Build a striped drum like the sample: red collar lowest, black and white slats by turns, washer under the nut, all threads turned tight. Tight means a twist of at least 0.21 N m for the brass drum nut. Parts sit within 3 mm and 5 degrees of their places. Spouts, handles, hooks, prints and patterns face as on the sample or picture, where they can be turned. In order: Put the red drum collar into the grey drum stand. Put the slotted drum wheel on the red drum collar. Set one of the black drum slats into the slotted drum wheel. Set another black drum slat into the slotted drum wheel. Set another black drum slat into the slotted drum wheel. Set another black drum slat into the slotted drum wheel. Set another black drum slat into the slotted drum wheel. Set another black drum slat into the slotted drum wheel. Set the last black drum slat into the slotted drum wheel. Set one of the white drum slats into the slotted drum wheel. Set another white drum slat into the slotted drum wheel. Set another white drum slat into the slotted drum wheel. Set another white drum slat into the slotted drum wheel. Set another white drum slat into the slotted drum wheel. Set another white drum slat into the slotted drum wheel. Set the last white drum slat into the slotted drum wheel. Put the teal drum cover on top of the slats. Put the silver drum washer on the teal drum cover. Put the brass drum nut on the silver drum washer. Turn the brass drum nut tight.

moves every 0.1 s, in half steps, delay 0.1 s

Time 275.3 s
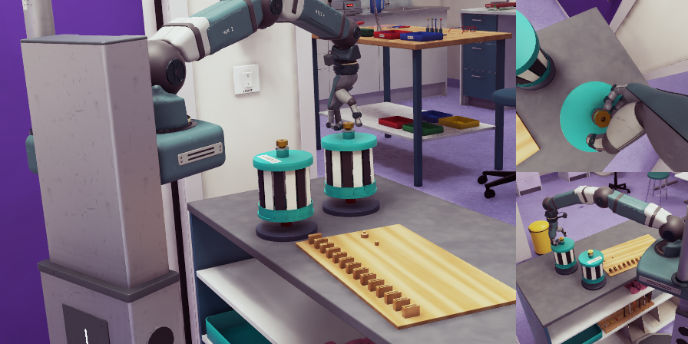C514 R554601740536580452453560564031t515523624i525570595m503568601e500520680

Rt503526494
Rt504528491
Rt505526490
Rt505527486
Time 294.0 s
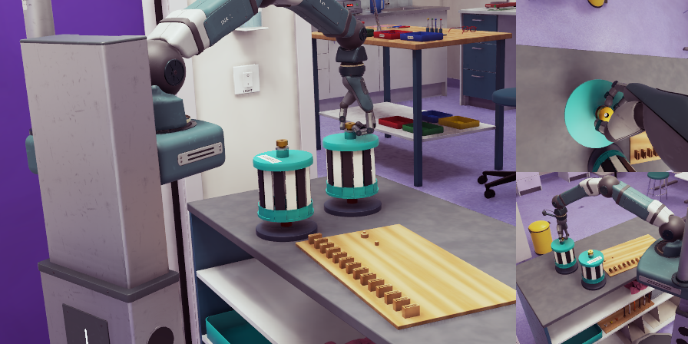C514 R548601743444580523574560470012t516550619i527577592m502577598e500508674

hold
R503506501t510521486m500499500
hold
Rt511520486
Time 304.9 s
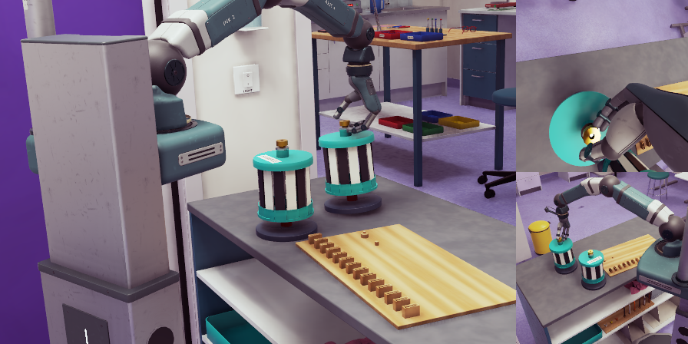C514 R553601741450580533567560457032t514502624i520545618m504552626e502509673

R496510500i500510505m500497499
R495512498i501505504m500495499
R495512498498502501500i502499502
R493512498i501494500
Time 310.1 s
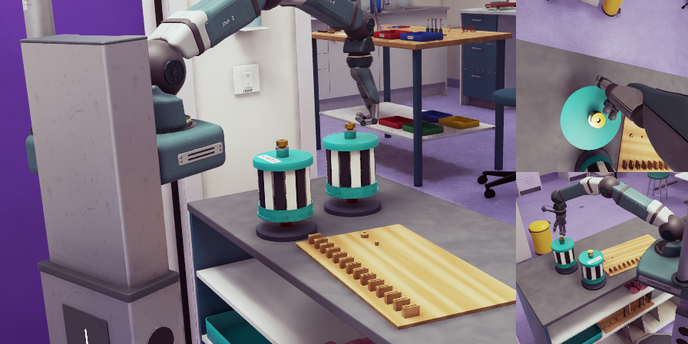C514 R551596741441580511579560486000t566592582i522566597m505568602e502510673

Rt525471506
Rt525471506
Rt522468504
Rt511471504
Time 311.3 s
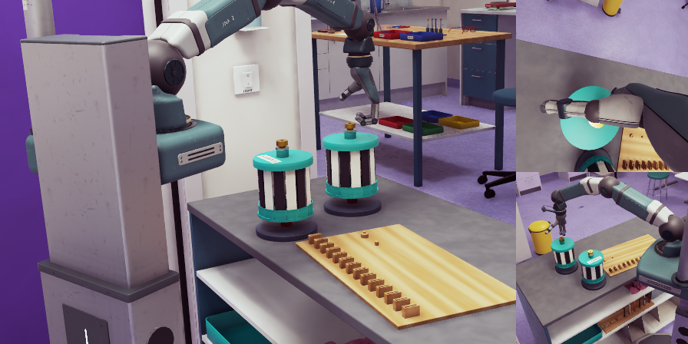C514 R551596742441580511579560486046t591506601i522566597m505568602e502510673

Rt486508509
Rt482503511
Rt479502511
Rt478503510
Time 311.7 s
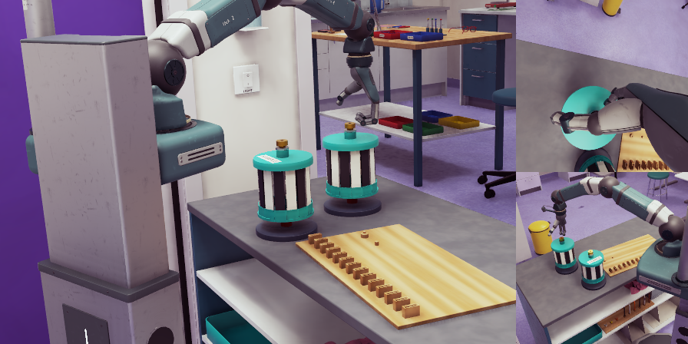C514 R551596742441580511579560486042t572510613i522566597m505568602e502510673

Rt478502508
Rt478497507
Rt477497505
Rt478501503
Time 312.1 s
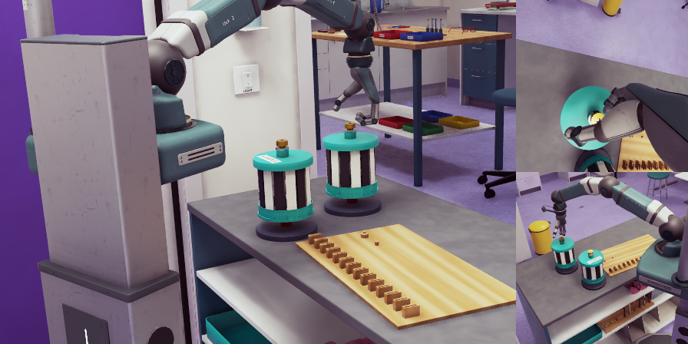C514 R551596742441580511579560486042t544510624i522566597m505568602e502510673

Rt482508501
Rt484513499
Rt487510499
hold
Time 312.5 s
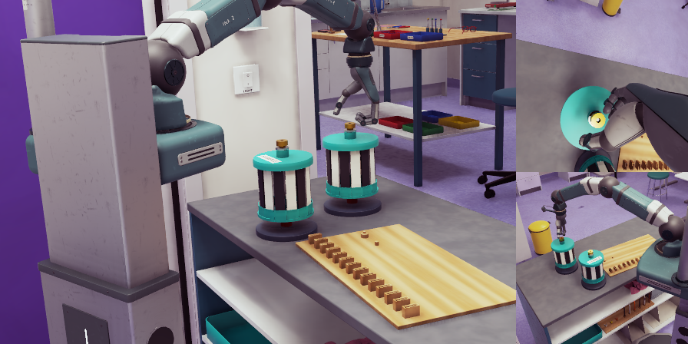C514 R551596742441580511579560486034t521518625i522566597m505568602e502510673

hold
hold
hold
R498512501
R498524501
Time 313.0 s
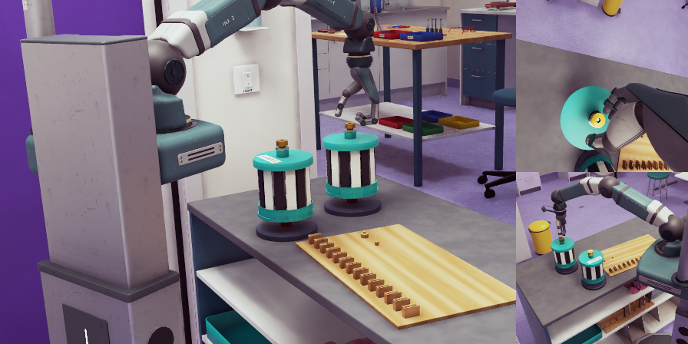C514 R551596742441580511579560486030t515522625i522566597m505568602e502510673

R496530500
R496526500
R496516500
hold
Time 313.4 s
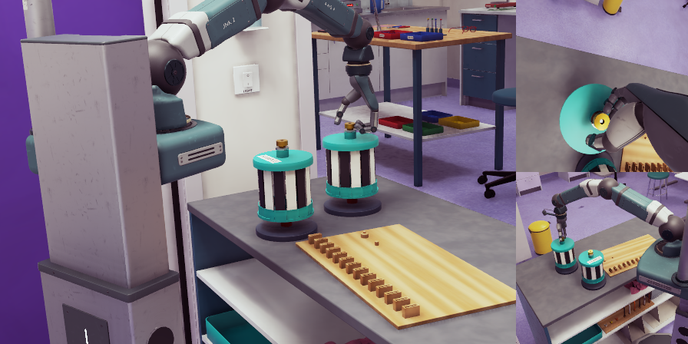C514 R551601741441580511579560486030t515522625i522566596m505568602e503511674

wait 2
Rt500510500
Rt501523497
Rt503529492
Rt505529489
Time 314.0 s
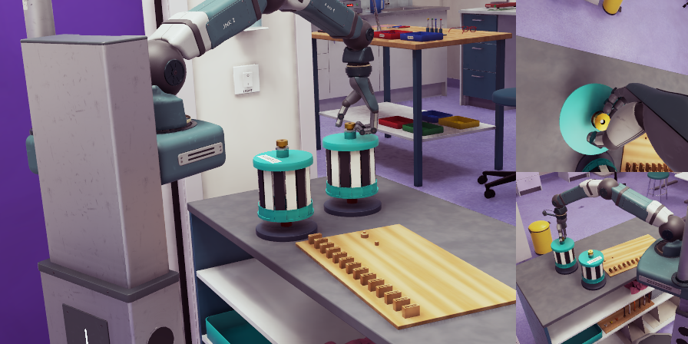C514 R551602741441580511579560486026t515526625i522566596m505568602e503512674

Rt506531485
Rt505531483i500498500
Rt504531481
Rt504531481
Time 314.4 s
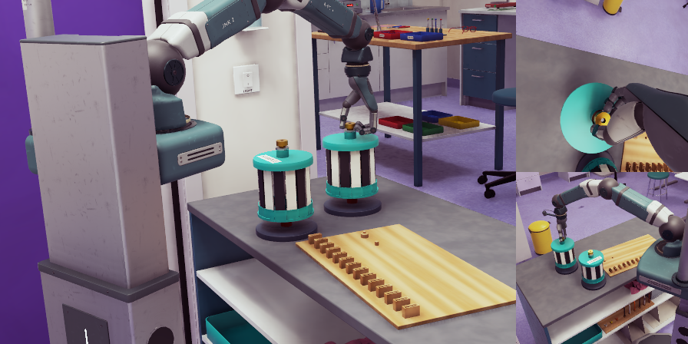C514 R550601741441580511579560486015t517540623i523569596m505570602e502511674

Rt503530482m500497500
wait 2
R500502504500520500500
R496504506500540500500
R495504504500552500500
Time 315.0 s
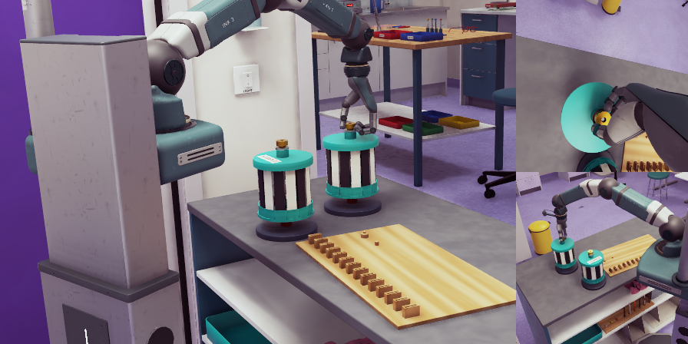C514 R550601742441580513578560482014t515541622i523569595m504571601e502511674

R497502503500550500500
R499502503498532501500
R499502503498514501500
hold
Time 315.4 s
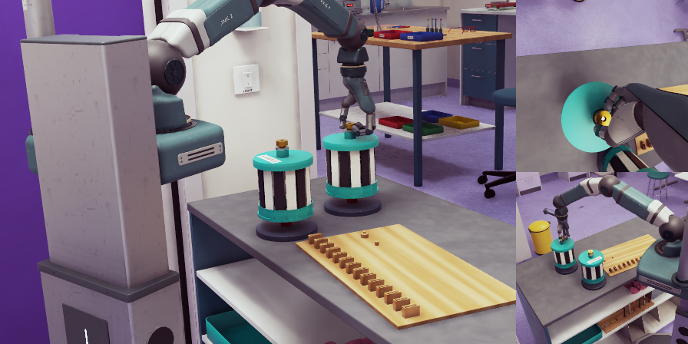C514 R550602743448580531569560459013t512542621i523570595m504571601e501508674

hold
R499504503500514500500
R500504504500528500500
R499504503500534500500
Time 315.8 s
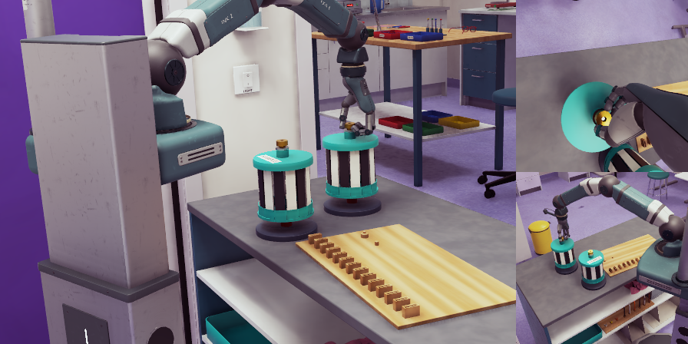C514 R550602743450580533567560456013t511542621i523570595m504571601e501508674

R499504503500534500500
R499504503500522500500
hold
hold
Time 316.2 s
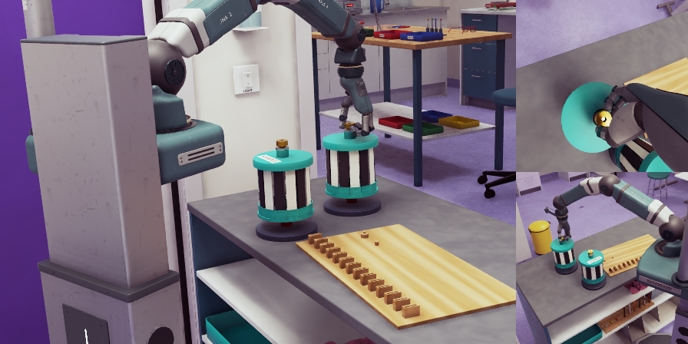C514 R550602744457580543557560444013t509543620i524570595m504571600e500506673

hold
hold
Rt509508496i500499500m500499500
Rt511482501
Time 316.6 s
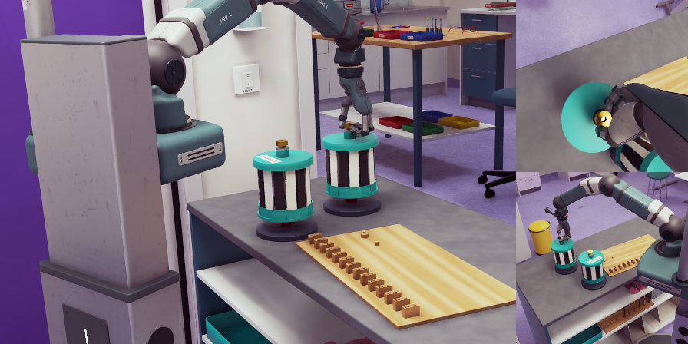C514 R550602744458580543557560444013t509543620i523570595m504571600e500506674

Rt512482501
Rt511480501i500500501
Rt502489500
Rt495501500
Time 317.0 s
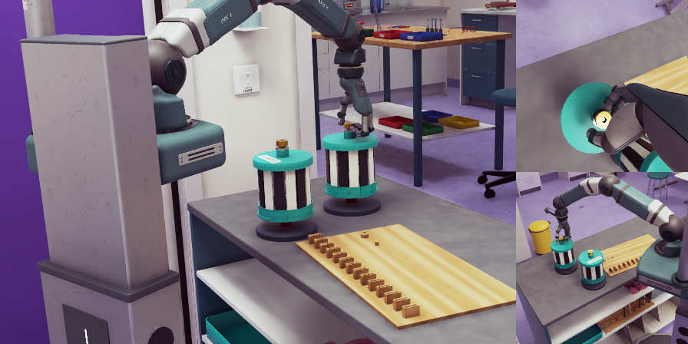C514 R550602744458580543556560444029t521526621i524569595m504571600e500507674

Rt493507500
Rt494508500
hold
hold
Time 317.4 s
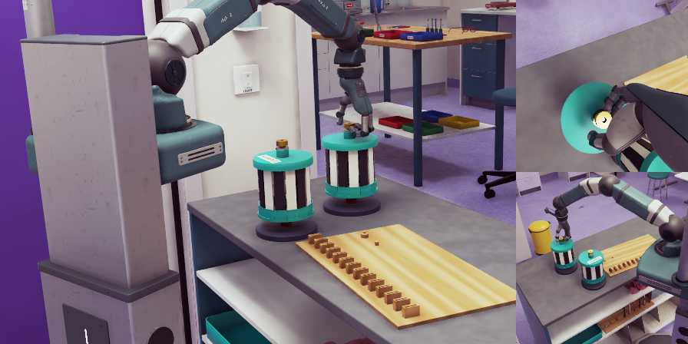C514 R550602744458580543556560443027t515528622i524570595m504571600e500507674

R502486499500502500500
R503470497
R498448490502496499500
R491438486503490497500t500497502
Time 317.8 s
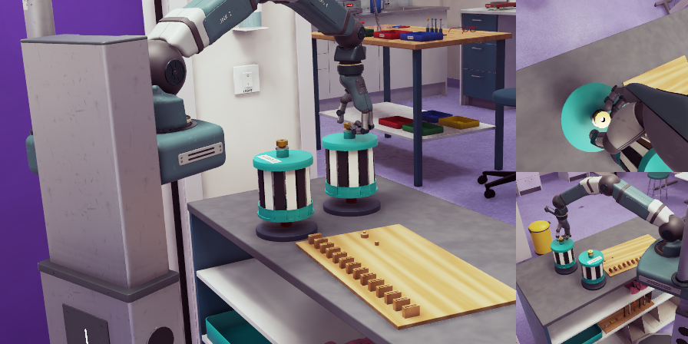C514 R550599744458580543556560443025t514530621i524570595m504570600e500505673

R491454488t500495502
Rt501494502
hold
Rt501497501
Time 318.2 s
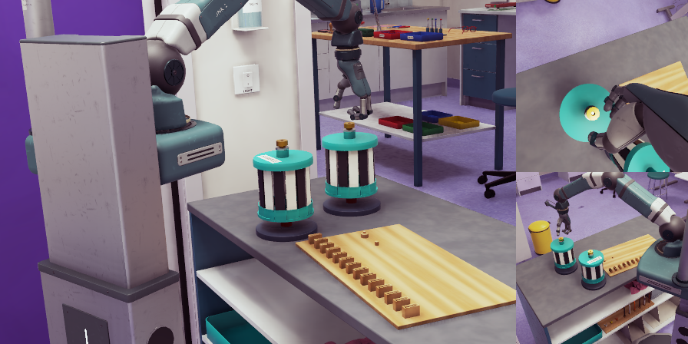C514 R549591742457580543559560446029t514526623i524570595m504570600e497498670

R495496493502496499500t516506501i499510509m500514511
R474476465507478491500t541525492
R450458433515458484500t551545476
R437450417516450479500t537559460
